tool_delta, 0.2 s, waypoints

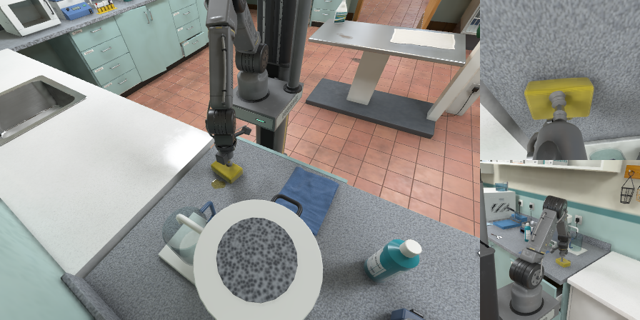R -75 581 476, 0 100 0, 84 0 -54, 40. Base. Camera 1505, -5 76 65, 100 7 0

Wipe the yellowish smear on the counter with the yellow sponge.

R477507500500500500500
